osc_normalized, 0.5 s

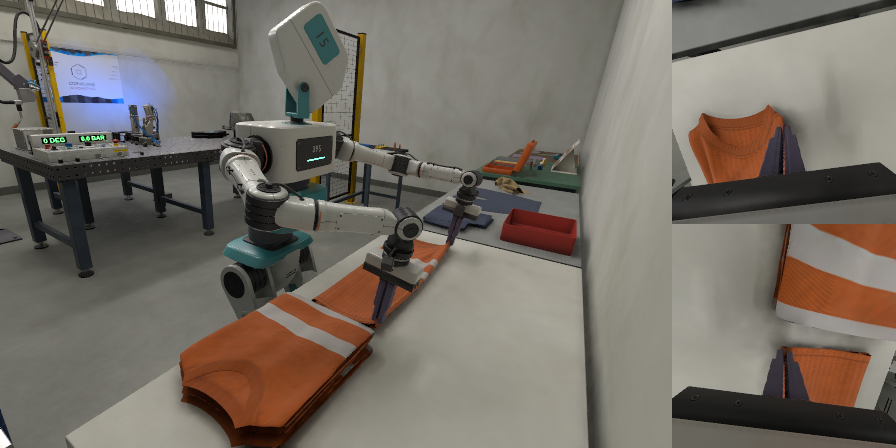R 503 -228 844, -15 1 -99, -99 4 15, 4. L 525 402 843, -15 0 -99, 99 -4 -15, 4. Base. Camera 772 -935 1349, -47 82 -34, 86 51 5

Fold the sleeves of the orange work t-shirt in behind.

[0.097, -0.006, -0.093, 0.003, 0.035, 0.000, 0.91, 0.095, -0.003, -0.093, 0.005, 0.034, 0.001, 1.00, 0.000, 0.000, 0.000]
